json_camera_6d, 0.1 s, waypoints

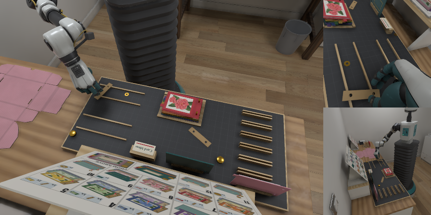R -263 -84 830, 14 34 93, 46 81 -36, 20, tips 15 29 125, 24 64 125, 6 64 126, -10 40 66, -21 39 60. Base. Camera 725, -3 -53 -85
{"arm": {"position": [-0.263, -0.084, 0.830], "rotation": [0.879, -0.475, 0.039, 0.455, 0.812, -0.365], "gripper": 0.020, "thumb": [0.015, 0.029, 0.125], "index": [0.024, 0.064, 0.125], "middle": [0.006, 0.064, 0.126], "ring": [-0.010, 0.040, 0.066], "little": [-0.021, 0.039, 0.060]}, "base": [0.000, 0.000, 0.000]}

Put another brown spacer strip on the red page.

{"arm": {"position": [-0.259, -0.088, 0.838], "rotation": [0.771, -0.595, 0.226, 0.631, 0.672, -0.388], "gripper": 0.020, "thumb": [0.015, 0.029, 0.124], "index": [0.024, 0.064, 0.125], "middle": [0.006, 0.064, 0.126], "ring": [-0.010, 0.040, 0.066], "little": [-0.021, 0.039, 0.060]}, "base": [0.000, 0.000, -0.001]}
